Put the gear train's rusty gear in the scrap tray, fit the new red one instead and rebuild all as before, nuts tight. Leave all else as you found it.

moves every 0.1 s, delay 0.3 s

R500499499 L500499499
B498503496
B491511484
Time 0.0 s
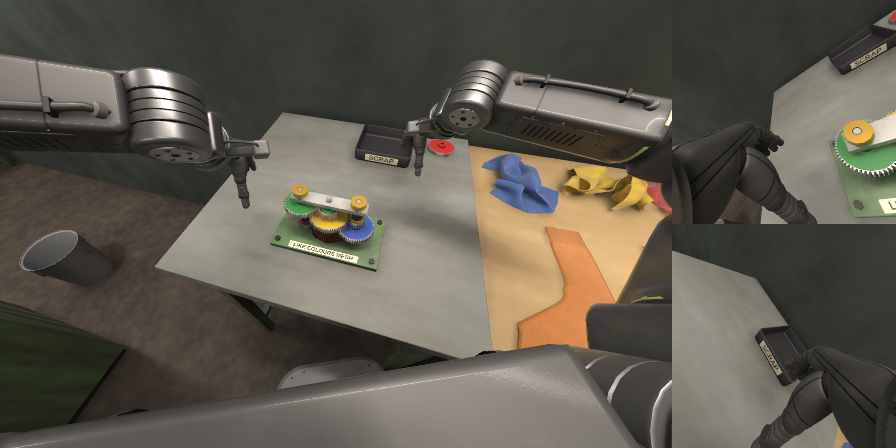C554 R544583357500600500485500599081t513490603i518589604m503590605r489590602l476588586e611540290 L459574326500600500514500401080t513510603i518411604m503410605r489410602l476412586e398511267

B483523468
B476534454
B471542443
B468547436
L499501500 B467550433
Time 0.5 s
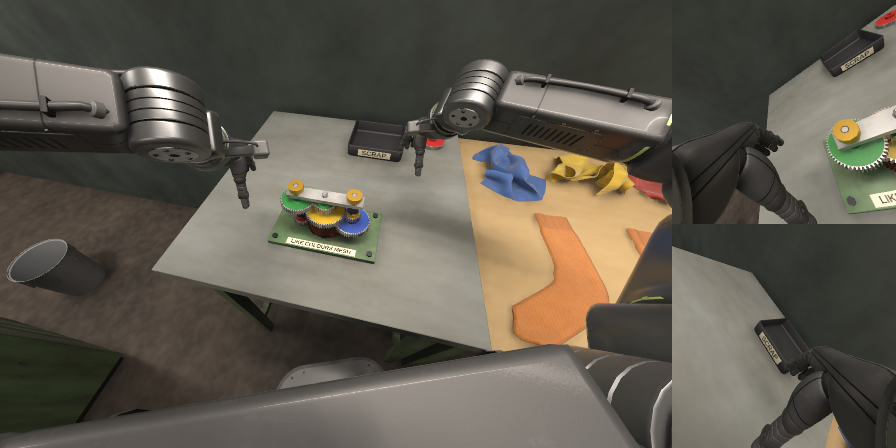C555 R544583356500600500485500599081t513490603i518589604m503590605r489590602l476588586e610539289 L459574325500600500514500401080t513510603i518411604m503410605r489410602l476412586e396511265

B467549434
B469545440
B474538449
R500500500 B480528461
B487517475
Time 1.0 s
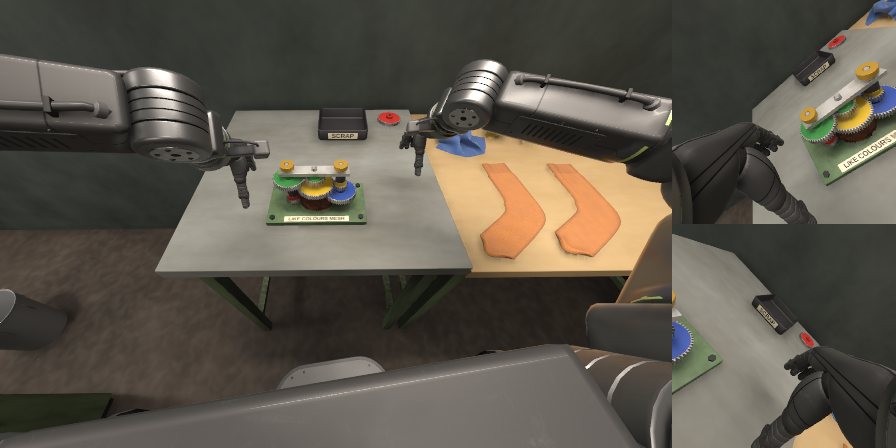C554 R544583357500600500485500599081t513490603i518589604m503590605r489590602l476588586e611540291 L459574326500600500514500401080t513510603i518411604m503410605r489410602l476412586e398511268

hold
hold
hold
hold
hold
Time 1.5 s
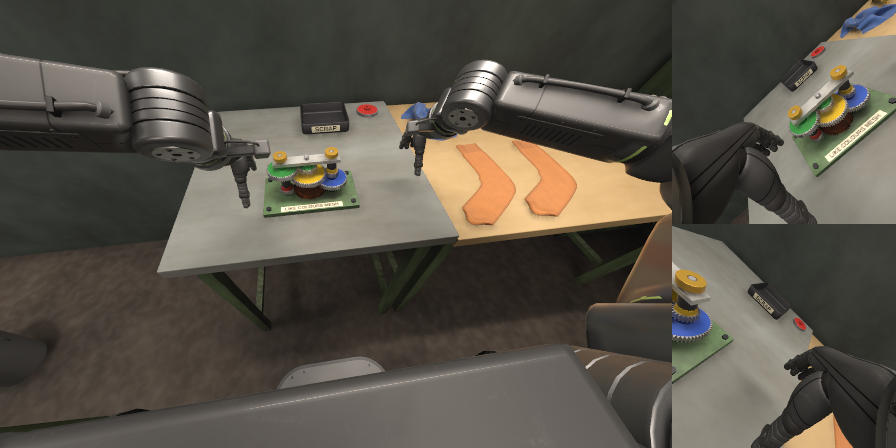C554 R544583357500600500485500599081t513490603i518589604m503590605r489590602l476588586e611540291 L459574326500600500514500401080t513510603i518411604m503410605r489410602l476412586e398511268

hold
hold
hold
R487497500500496500500t500503501i500497501m500497500r500497500l500498501 L501488502500505500500t500497501i500503501m500503500r500503500l500502501
R473494500500492500500t500509501i500491501m500491500r500491500l500494503 L502478505500510500500t500492501i500509501m500509500r500509500l500506503
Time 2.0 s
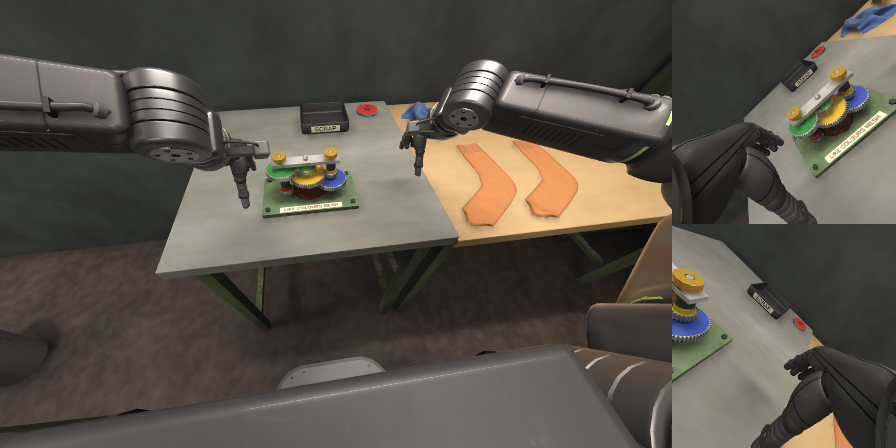C554 R544583357500600500485500599081t513490603i518589604m503590605r489590602l476588586e611540290 L459574326500600500514500401080t513510603i518411604m503410605r489410602l476412586e398511267

R455490501500487500500t500512501i500488501m500488500r500488500l500492504 L505478517501516500500t500488501i500512501m500512500r500512500l500508504
R444488502500484500500t500512500i500488500m500488500r500488500 L509488531500520500500t500488500i500512500m500512500r500512500
R437487503500482500500t500511500i500490500m500488500r500488500l501494503e463489529 L513503546500523500500t500489500i500510500m500512500r500512500l500506503e511512524
R435487503501481500500t500511500i500489500m500488500r500488500l501491502e460488529 L516516554500523499500t500489500i500511500m500512500r500512500l501509502e517518532
R435487503501481501500t500503500i500499500m500499500r500494500l500491502e457489527 L517522556501522499500t500497500i500501500m500501500r500506500l501509502e520522536
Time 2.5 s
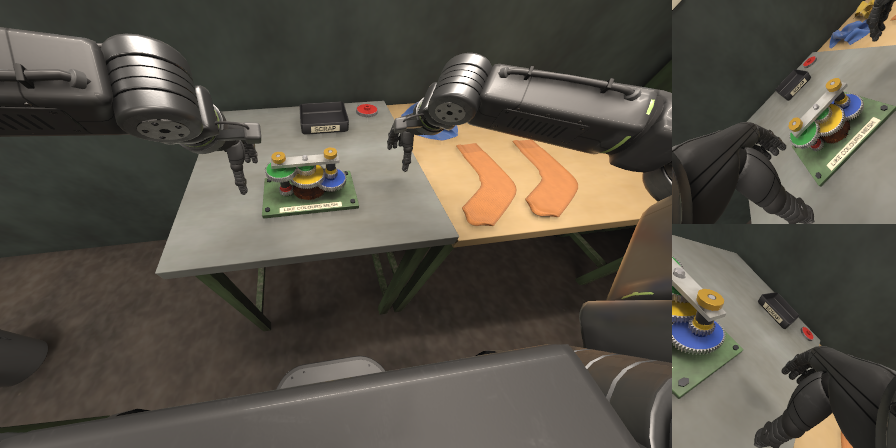C554 R532580358500600500473501596064t513501605i518577606m503578605r490578602l476581589e604538297 L461568331500600500499500400064t513499605i518423606m503422605r490422602l476419589e397512267

R436488502501481501500t500508500i500497500m500499500r500496500l500491501 L517524551501520499500t500492500i500503500m500501500r500505500l500509501
R442494502500483501500t500503500i500497500m500496500r500497500l500497500 L512524536502514500500t500497500i500503500m500504500r500503500l500503500
R452502501500486501500t500504500m500495500l500497500 L507523520502508500500t500496500m500505500l500504500
R469511500500491501500i500496500m500495500l500498500 L503516508t500498500i500504500m500505500
R484516497t500506499m500499499 L499508501t500494499m500501499
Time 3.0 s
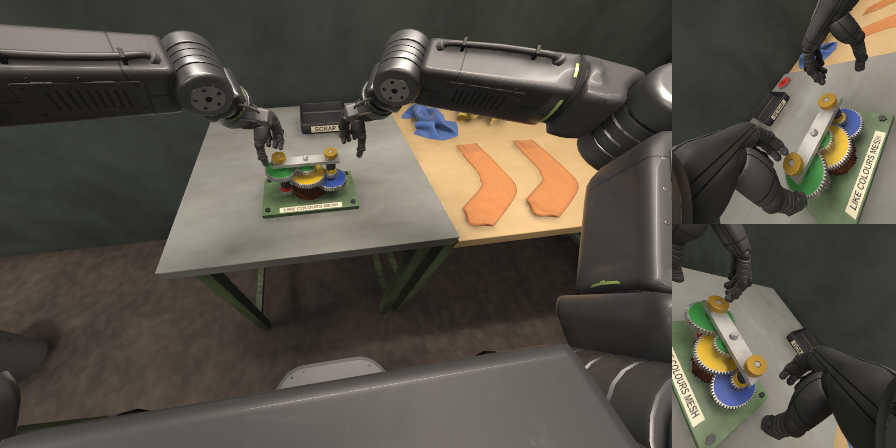C555 R503576359501600500446501584043t513513605i518567606m503568605r490566602l477569592e586534308 L468577353500600499468499405043t513488605i518433606m503432605r490434602l477431592e405520280

R493514487t500501500m500499500 L488502496t500499500m500501500
R494508476 L479500496
R487502473e495496501 L483499508
R480500479m500499500e486494504 L495499521
R481499501m500496499 L513499518
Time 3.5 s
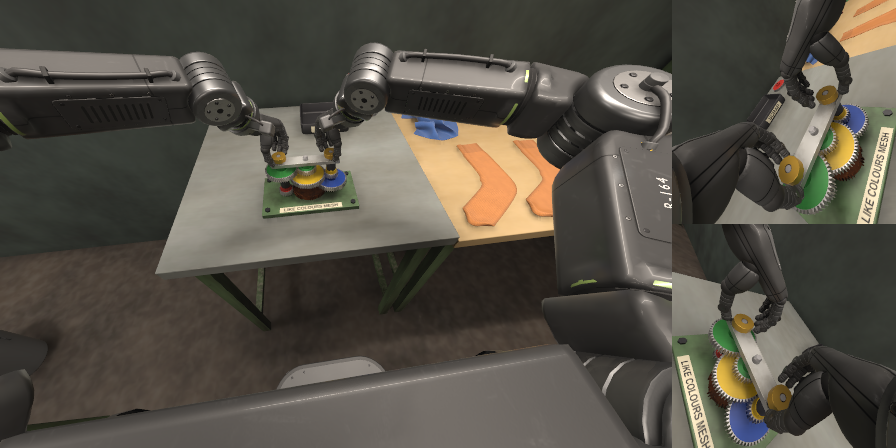C555 R496581355500600500441500581039t513515605i518565606m503568606r489566602l477567592e581536310 L464581354500600500466500406038t513485605i518435606m503435605r490435602l477433592e403523280

R488499522m500499500r501494499 L527499506500500500500e522496514
R503499532500500500500r500498500 L535500492e520492510
R517500531 L537499483e518490507
R528499525r500501500 L532499471t509493501e509489500
R534499518 L521498465t511488501e499489494
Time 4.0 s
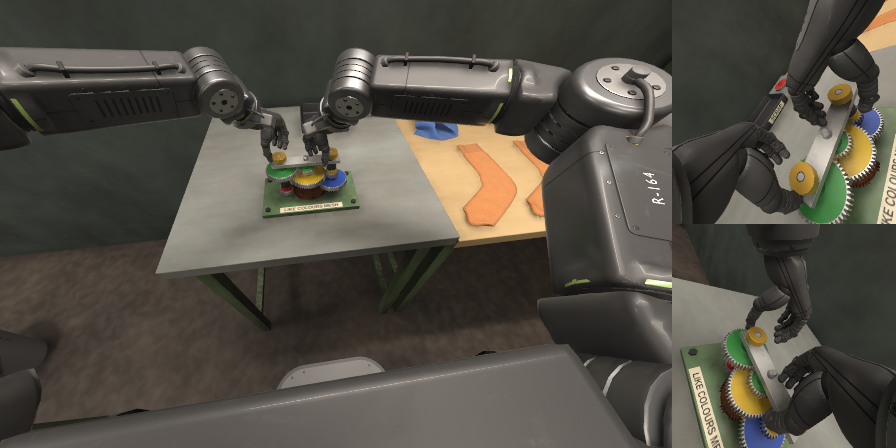C554 R491581357500600499441501581038t513514605i518564606m503565605r490564602l477567592e576535312 L469581359500600500466500406044t503492604i518435606m503435605r490435602l477433592e409523284

R535500504t493502500 L500500474t504495500e489495490
R528500488t488510500 L484500490t501499500e483501489
R509501476t493507499 L474501502t499501500e484505491
R492499473t496502500 L469499506
R480498475t499500500 L467499508r499505500
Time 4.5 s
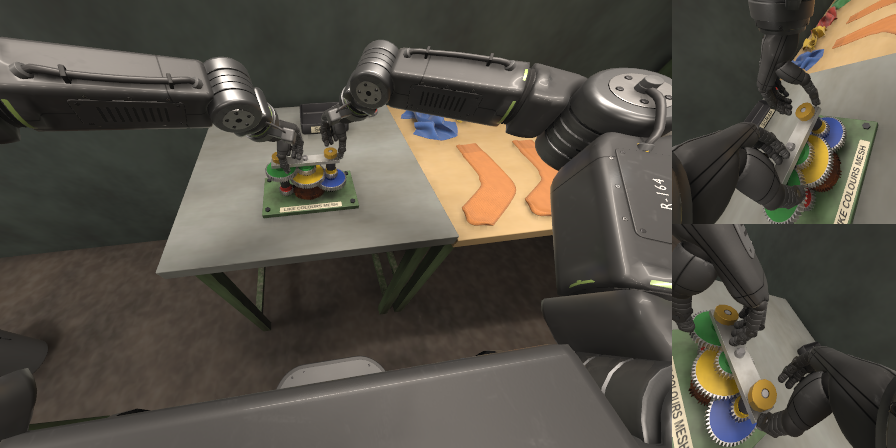C554 R502581363500600500441500581040t516512605i518564606m503565605r490565602l477567592e583537310 L474580349500600500466500406037t514485605i518435606m503435605r490434602l477433592e407519282

R474498477 L468500512r499506499
R471498477i501492499 L479500521m499507499r500502500
R472499481i501492499m501495499 L494499527i499506499m500503499
R478499500i500498500m501493499r501496500 L514498520m500501500r500499500
R487499522i500501500r501494500e479501508 L528499507i500501500e523497515
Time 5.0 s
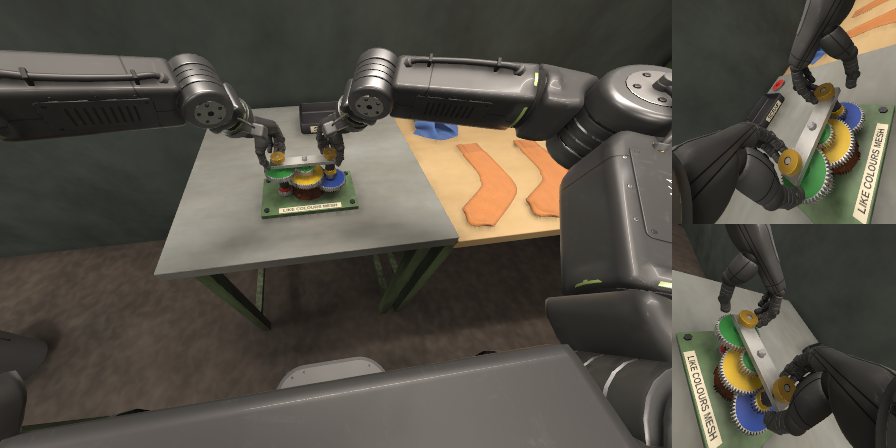C555 R496581353500600500442500581042t513514605i517566606m503571606r489569602l477567592e582535310 L463581354500600500466500406038t513486605i518434606m503435605r489436602l477433592e402522279

R502499533m500499500r500498500e490503504 L535500494i500499500m500499500
R516499532i500501500m500501500e502504500 L536500484
R528499525m500501500e512506497 L531499471t509493500
R534500518e517505495 L520498465t510488500
R534500504t493502500 L501499474t503495500
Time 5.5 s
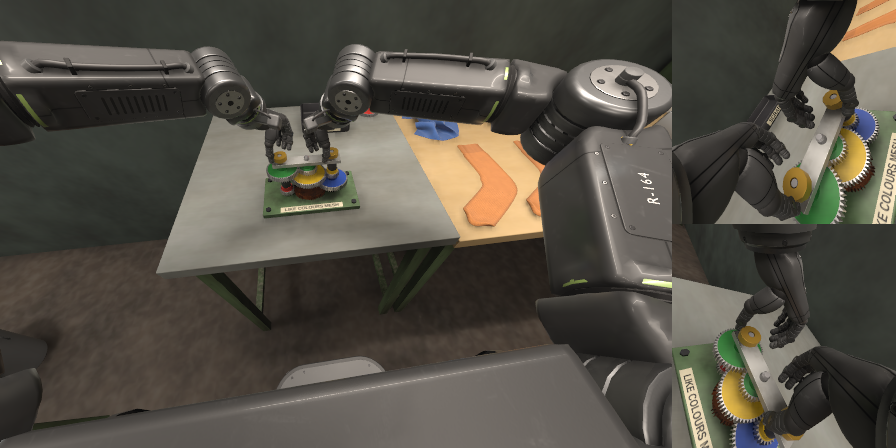C554 R493580361500600499441501581039t519513605i518565605m503564605r490565602l477567592e577536313 L474580356500600500466500406044t509492605i518436605m503435605r489435602l477433592e411521285

R527500488t488510500 L484500489t501499500
R509501476t493507499 L474501502t499501500
R492499473t496502500 L469500506
R480498475t498500500 L467499509r499505500
R474498477 L468500512r500506500
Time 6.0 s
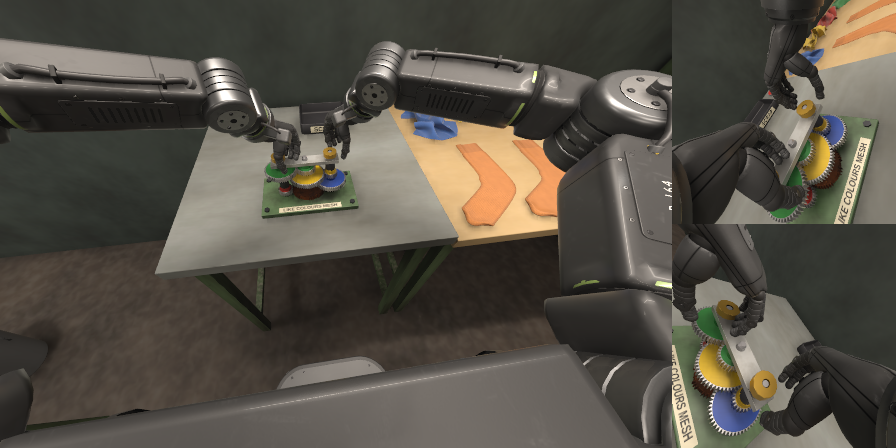C555 R502581360500600500441500581038t514514604i518565605m503565605r489565602l477567592e584537309 L472580349500600500466500406037t514485604i518436605m503435605r490431602l477434592e406519281

R471498477t501500500i501492500 L479500521m499507499r500502500
R472499481i501492500m501495499 L494499527i499505500m500503500e514507514
R478499500i500498500m501493499e478497508 L513498520m500501500r500499500e522501517
R488499522r501494499 L528499507m500499500
R503499533i500502500m500499500 L535499493m500499500
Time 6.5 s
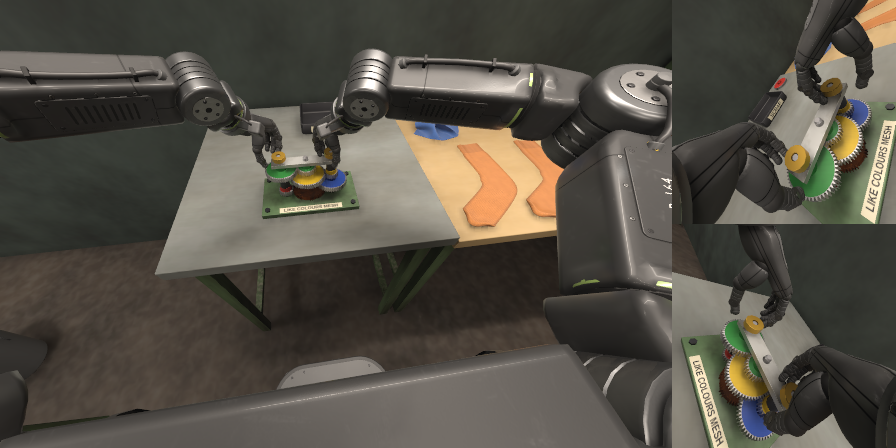C555 R494580352500600500442500581038t512514604i518564605m503566605r488570603l477567592e581535311 L463580357500600500466500406037t513486604i518435605m503436605r489436602l477434592e404523281

R516500531i500501500m500501500r501500500 L536500483
R527499525r500501500 L531499471t509493501
R533499519 L520499466t510488501
R534500504t493502500 L501499474t503496500e490493489
R528500488t488510500 L485500490t501499500e486498489
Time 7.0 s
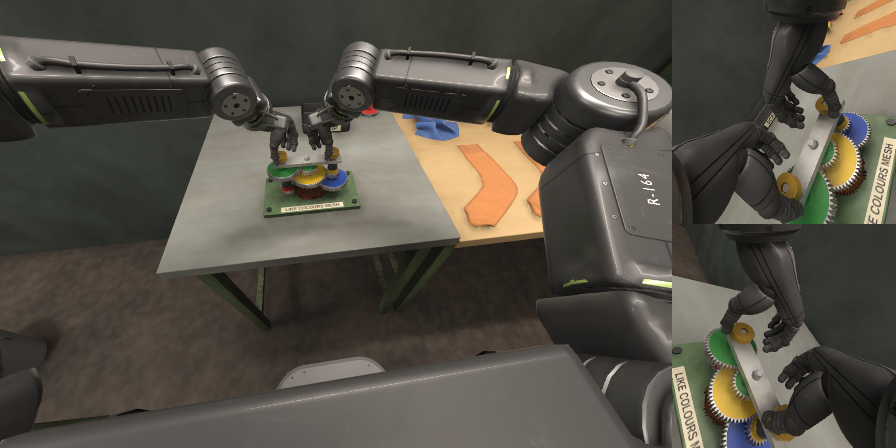C554 R494580362500600499441501581040t523512604i518564605m504565605r490565602l477567592e578536312 L475580355500600500466500406041t511489604i518436605m503435605r489435602l477434592e411520285

R509501476t493507500 L474500502t499501500e484503490
R492499473t496502500 L469499506e484506492
R479498475t499500500 L466500508r499505500e485508493
R474498477 L468500512
R471499477i501493500 L479500521m499507500
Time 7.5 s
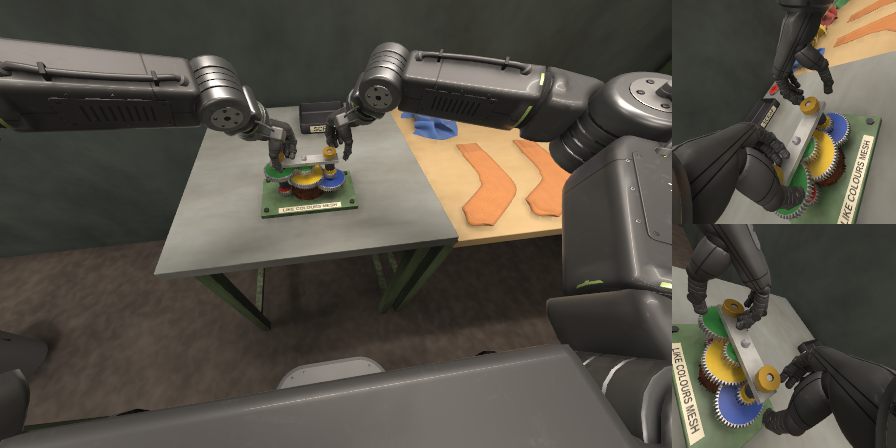C555 R502580358500600500442500581038t512515605i517566606m504565605r489565602l477567592e585537309 L470580350500600500466500406039t513485604i518436605m504432606r490430602l477434592e404519280

R472499481i501492500m501495500e480495507 L494499527m500503500r500500499
R478499500i500498500m501493499e477497508 L514499520m500501500r500499500
R488499522m500498500r501495500e480500507 L527499507m500499500
R503500533i500501500 L535500494
R516500532i500501500 L536499484
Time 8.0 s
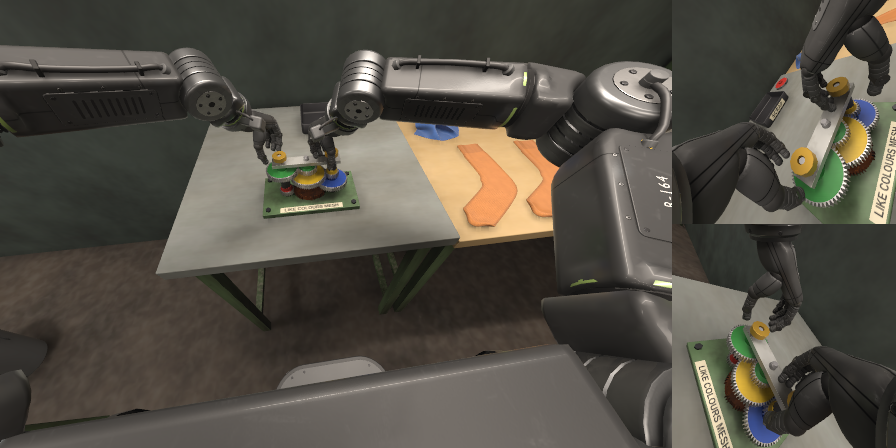C554 R492580352500600500441500581037t513514604i518563606m504565605r489567602l477567592e579535311 L465580359500600500466500406037t513486605i518436605m503436605r489435602l477434592e406522282

R527499525 L531499472t509493501
R534499518 L520499465t510488500e499487492
R534499504 L501500474t503495500
R528500488t485511500 L485500489t500499500
R509500476 L474500502t499501500
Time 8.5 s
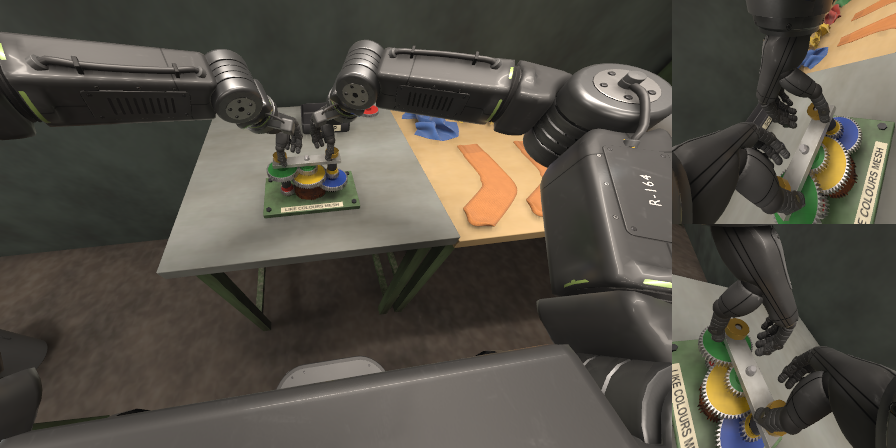C554 R497580363500600499441501581047t526505604i518564606m504564605r489565602l477567592e579537312 L476580352500600500466500406038t513486605i518436605m503435605r489435602l477434592e411519284

R492499473t499502500 L469499506
R479498475 L466499508r499505499
R474499477t501499500e485493505 L468500512m500504499r500506499
R471499477i501493500 L479500521m500507499r500502500
R472499481i501493499 L494499527e514507515
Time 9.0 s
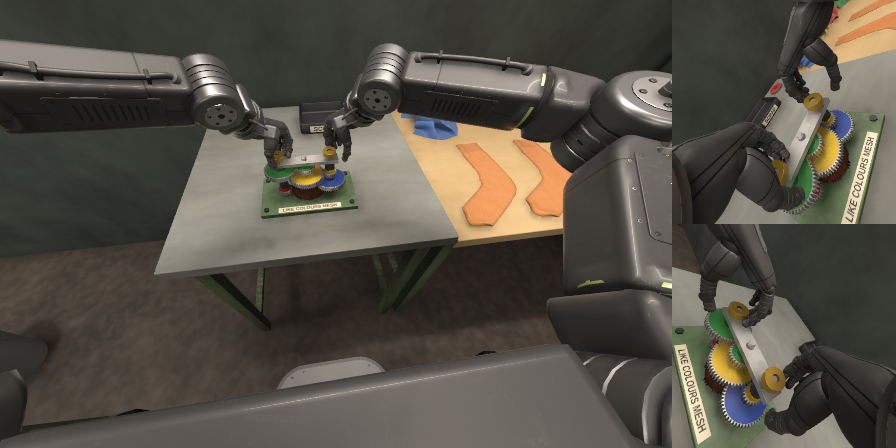C555 R500580356500600500442500581041t512515604i516571606m503565605r489565602l477567592e584537309 L467580351500600500465500406041t513486604i518434605m504430606r489434602l477434592e403519279

R478499500i500498500m501493499 L514498520m500501500r500499500e522501518
R486499521m500498500r501494499 L525499508m500499500e522497515
R494500524i500501500r500498500 L523500500
R497500515m500501500
Rr500501500 Lt508495501
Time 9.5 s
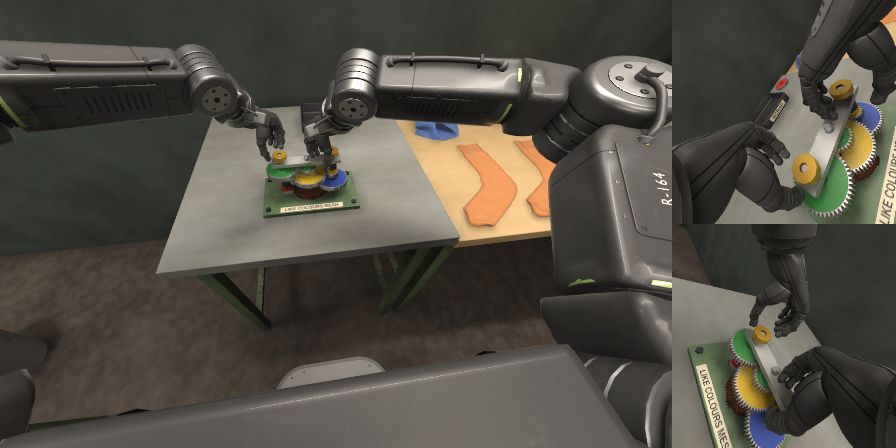C554 R491580354500600500441500581037t512514604i518564605m504564605r489565602l477567592e577535312 L467580359500600500466500406039t510488604i518436605m504436605r489435602l477434592e408521283

Lt510492501
Lt512490501
Lt514488501
Lt515486500
Lt516484500
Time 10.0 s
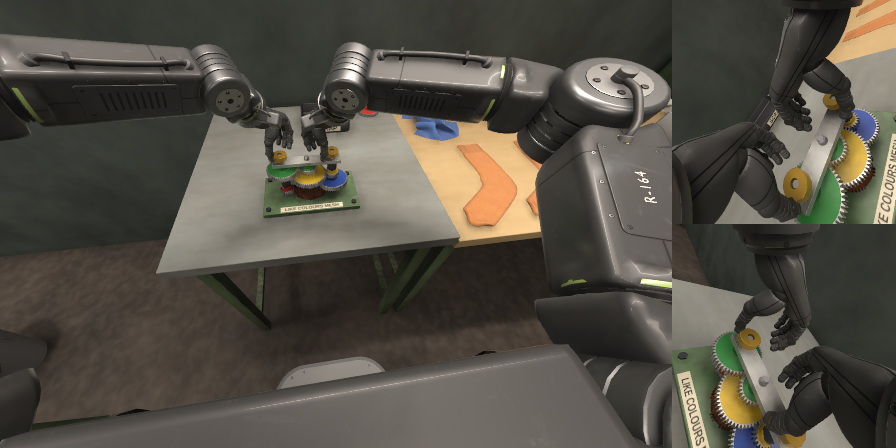C554 R490580358500600500441500581038t512514604i518564605m504565605r489565602l477567592e575535313 L469580359500600500466500406045t504494604i518436605m504435605r489435602l477434592e410521284

R504499500 Lt516482499
Lt516479498
Lt514477498
Lt510475497
Lt506474496
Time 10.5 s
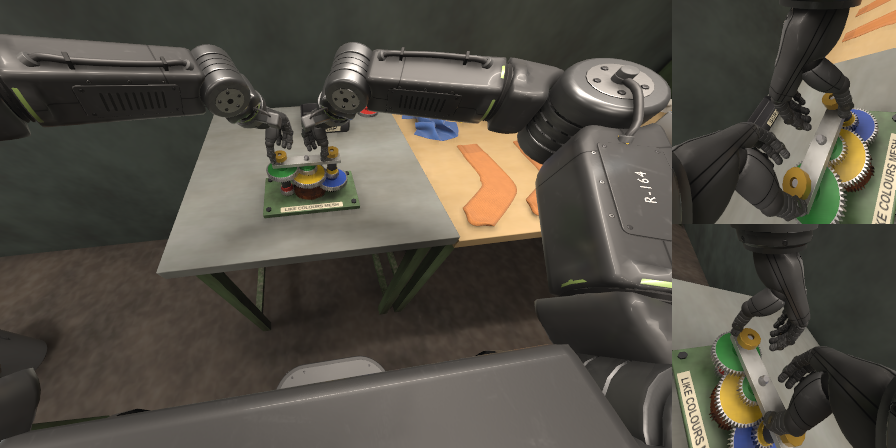C554 R490580359500600500441500581038t512514604i518564605m504565605r489565602l477567592e575535313 L469580359500600500466500406047t514496605i518436605m504435605r489435602l477434592e410521285

Lt500478496
R500500499 Lt496484497
Lt493498500
Lt491504502
R503499502 L503499496t489509503
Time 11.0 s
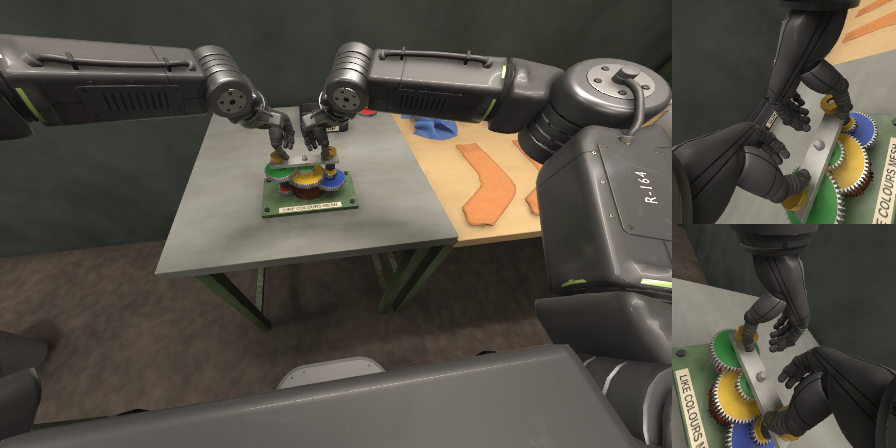C554 R490580358500600500441500581038t512514604i518564605m504565605r489565602l477567592e575535313 L470580359500600500466500406024t529472601i518436605m504435605r489435602l477434592e410521284

R510499509 L513499490t487511503
R518499516 L520499481t486514503
R526499518 L519499468t487515502
R531500513t494502500 L510499466t490509500
R532500499 L495500478t498503500e488494489
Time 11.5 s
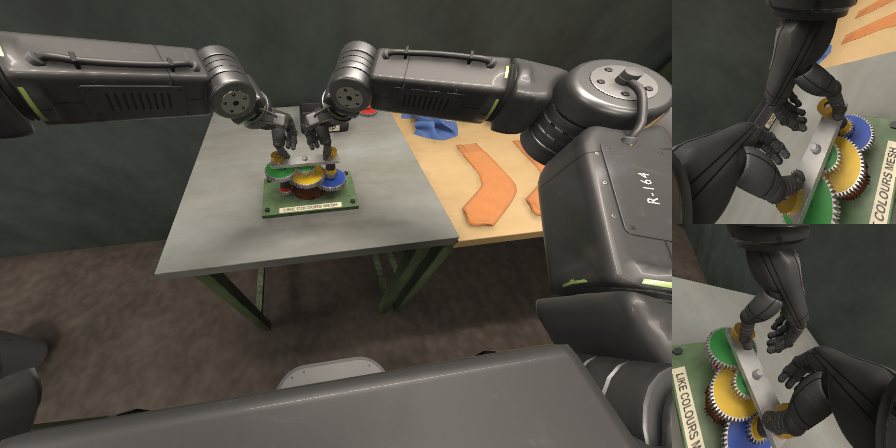C554 R493580361500600500441500581040t519512605i518564605m504565605r489565602l477567592e577536312 L474580357500600500466500406030t517479604i518436605m504435605r489435602l477434592e411519285

R523500484t488512500 L482500494t502500500
R504500475t496505500 L472500504
R488499473t499501500 L467499507
R477498476t501499500 L466500509r499506500
R472499477e483494506 L470500514m499505499r500506500
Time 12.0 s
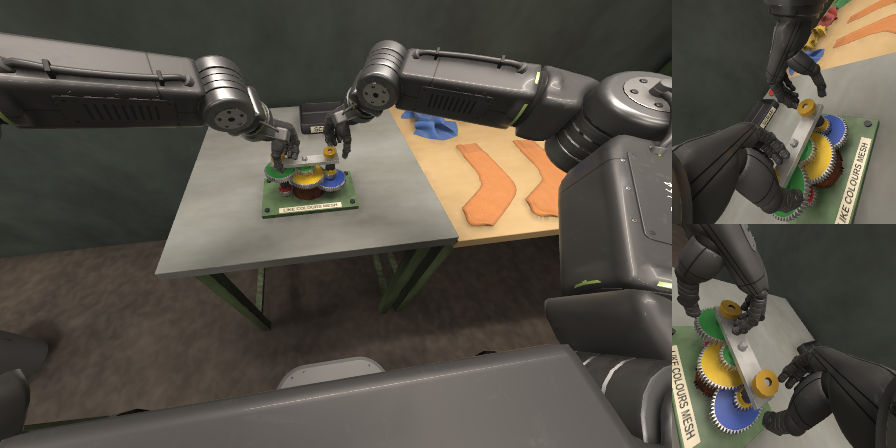C555 R502580359500600500441500581037t511515605i518564605m504565605r489565602l477567592e584537309 L472580349500600500466500406038t512486604i518436605m504435605r490430602l477434592e406518280

R471499477i501492500e482494506 L483500523m499507499r500502500
R474499486500499500500i500495500m501493499e480496507 L500499526i499506500m499502500r500499500
R480499507i500499500m500494499e478500508 L519498517i500502500r500499500
R492500527m500499500r501495500 L531499503i500499500m500499500r500499500
R507500533i500501500r500498500 L536499491i500499500e521491509
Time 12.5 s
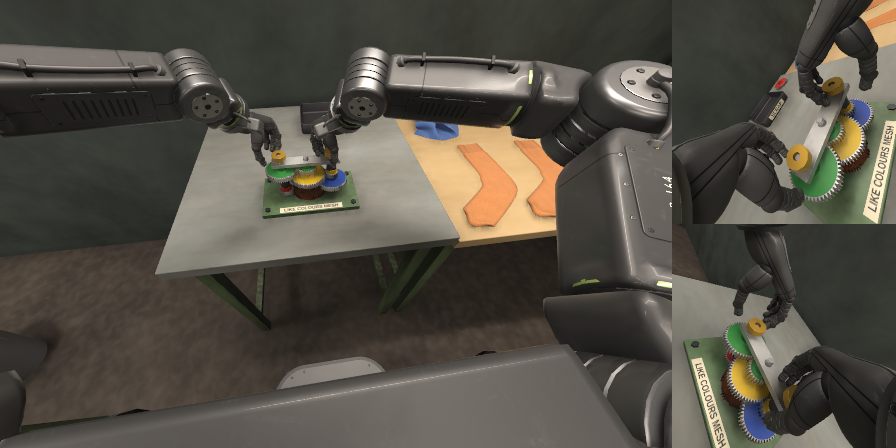C554 R493580351500600500441500581038t512514605i518564605m503566605r489569602l477567592e580535311 L463580357500600500466500406037t512486604i518436605m503436605r489436602l477434592e405521281

R520499530r500499500 L535499480t506497500e516488504
R530499523r500501500 L528499468t510490501e507486497
R534499514 L514499467t508490500e496489491
R533500499t489504500 L495500478t502497500e487496489
R522500484t489511500 L481501494e484502490
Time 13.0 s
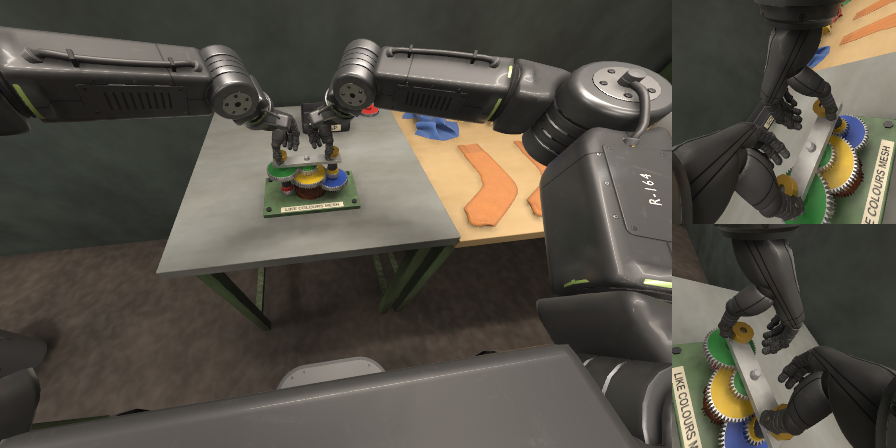C554 R496580363500600500441500581046t525506604i518564605m503564605r490565602l477567592e578536313 L476579352500600500466500406038t512487604i518435605m503435605r489435602l477434592e412518284

R503500475t496504499 L472500504t498501500
R488498473t499501500 L468499507
R477498476 L466499509r499506500
R472498477 L470500514r499506500
R471499477i501492500 L483499523m500506499r500502500
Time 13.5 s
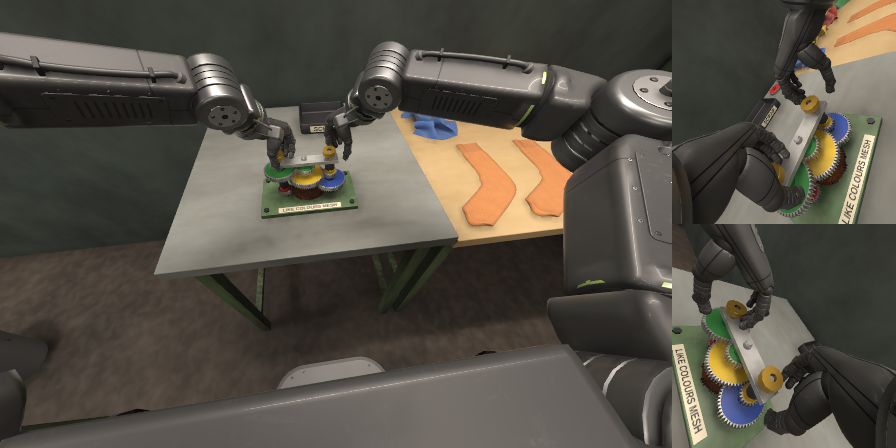C555 R501580357500600500441499581040t512515604i517569605m503564605r490565602l477567592e584536308 L469579350500600500465500406039t513485604i518435605m504431606r490431602l477434592e405517279

R474499486i500495500m501493499 L500499526i499506499m500502500r500499500
R481499507i500499500r501494500 L519499517i500502499e523501518
R492500527m500499500 L531500503i500501500r500499500e523495514
R507500533i500501500r500499500 L536499491i500499500m500499500e521491509
R520500529 L535499480t506497500e515489504
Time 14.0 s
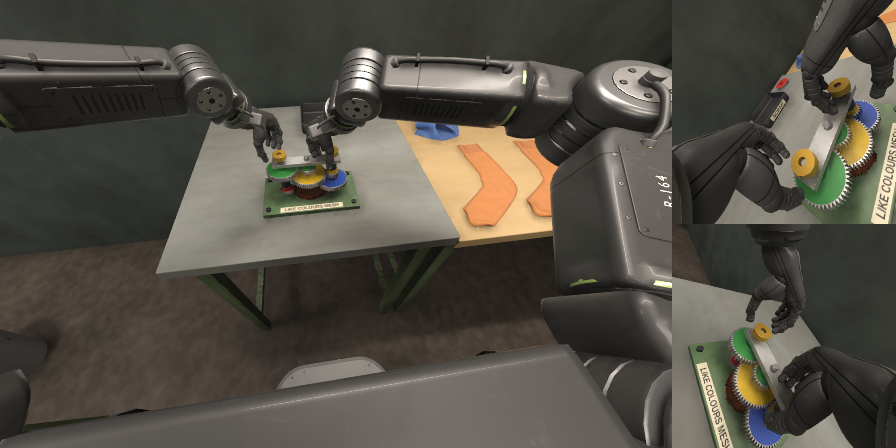C554 R491579354500600500441500581038t512514605i518564605m503564605r490565602l477567592e578535312 L466579359500600500466500406038t510487604i518436605m503436605r489435602l477434592e407521283

R530499523 L528499468t510490501e506488497
R534499515 L514499467t509489500e496489491
R533500499t491504500 L495500478t502497500
R522500484t491511500 L481500494t500501500
R504500475t496504499e513495493 L472500504
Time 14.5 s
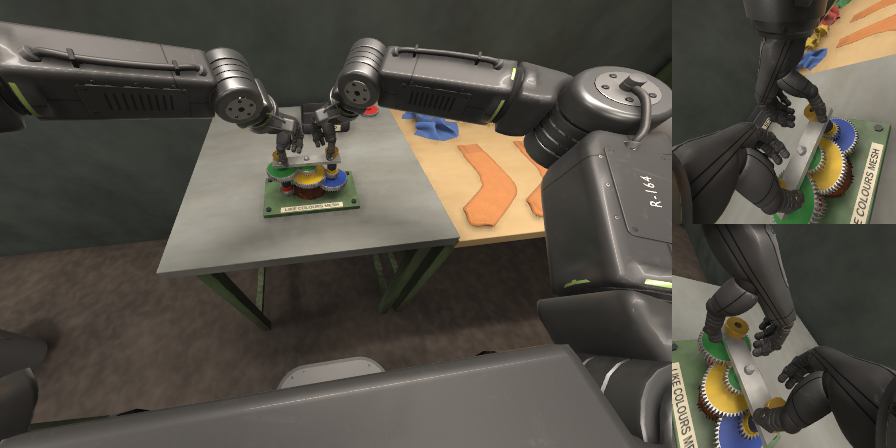C554 R497579364500600500441500581047t522505605i518564605m503564605r490565602l477567592e580537312 L476579351500600501466500406037t513485604i518435605m503435605r489435602l477434592e411516283

R488498473t498501500 L468499507
R477498476 L466500509r499506499
R472498477 L470500514m499505499r500506499
R471499477i501491500 L483500523m499507499r500501500
R474499486m501493499 L500498526i499506500m500502500e517506517
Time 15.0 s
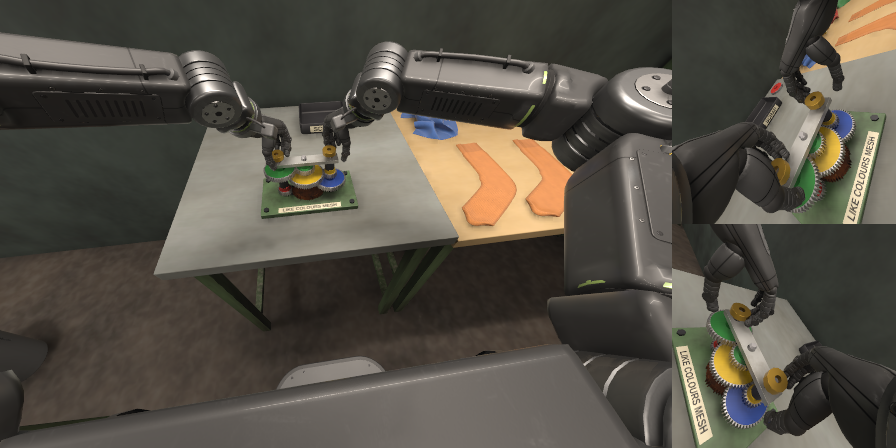C555 R499579356500600500441499581042t512514605i517572606m503566606r490565602l477567592e583535309 L467579351500600500466500406042t513486604i518432605m504430606r489434602l477434592e404518278

R481499507i500499500m501495499 L519499517i500502500e523500518
R492500526i500501500m500499500r501496500 L530499503
R507500533r500499500 L536500491i500499500
R519500530m500501500 L535500480
R530499524 L528499469t510490501
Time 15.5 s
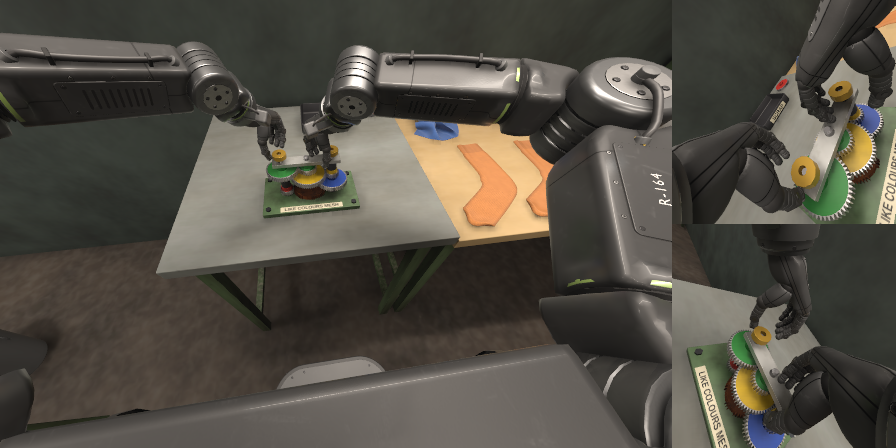C554 R490579355500600500441500581037t512514605i518564606m504564605r490565602l477567592e577535312 L467579359500600500466500406041t507489604i518436605m503436605r489435602l477434592e409520283

R534500515 L514499467t507490500e497488490
R533500498e525500490 L495500478t502497500
R521500483t491511499 L481500493t499500500
R503499474t498504499 L471500503
R488499473t500501500 L467499507
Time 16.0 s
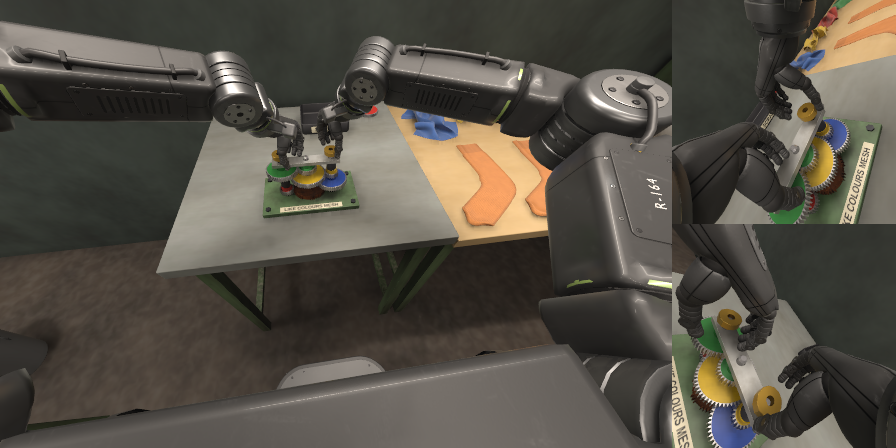C554 R501579363500600500441500581040t513512605i518564606m503565605r489565602l477567592e581537311 L475579349500600500466500406036t514485604i517435605m503436605r489435602l477434592e410515281

R478498476t501499500 L466499509r499506499
R473499477 L471500514r500506499
R472499477i500492499 L485500523i500505500m500506499r500501500
R475499487m500493499 L502499526i500506500m500501500
R482499509i500499500 L519499517i500502500e522502517
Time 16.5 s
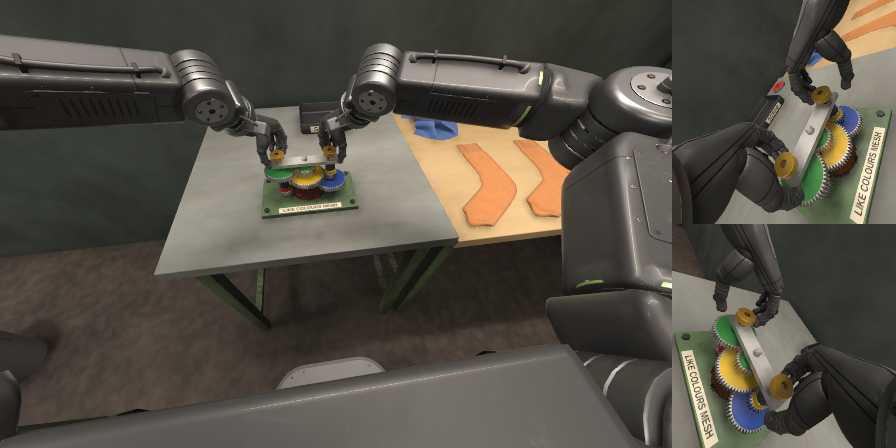C555 R496579353500600500441500581041t512514604i518566606m503570606r489569603l477567592e583536309 L464579353500600500466500406039t512486604i518433605m503435605r489436602l477434592e404518278

R493500528i500501500m500499500r500496499 L531499503e523495513
R507500533r500499500 L535500491i500499500e521491509
R519499529i500501500 L535499480t505496500e516489504
R529499524 L527499470t508489501e506487497
R533500515 L513500467t504492500e496489491
